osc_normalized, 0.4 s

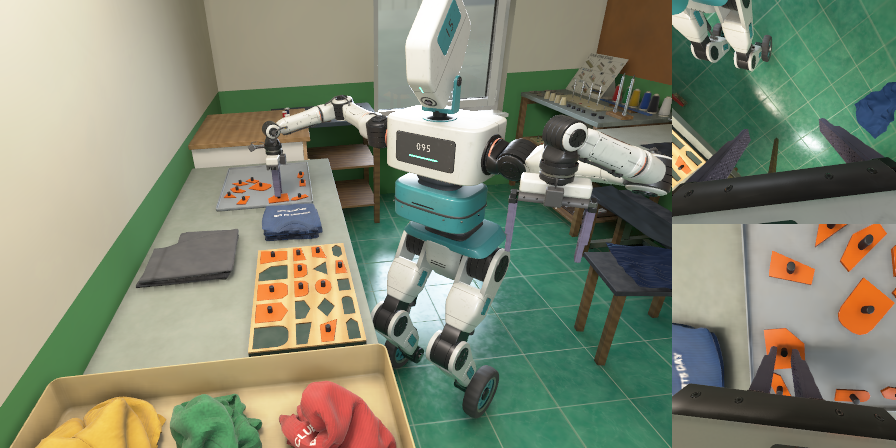R 194 -662 817, 0 0 -100, -74 -68 0, 27. L 320 430 1015, 0 0 -100, -35 94 0, 128. Base. Camera 1216 702 1529, -62 -63 -46, -70 72 -4

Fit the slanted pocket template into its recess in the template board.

[0.001, -0.002, -0.068, 0.005, -0.012, 0.000, 0.90, 0.000, 0.000, 0.000, 0.000, 0.000, 0.000, -1.00, 0.000, 0.000, 0.000]
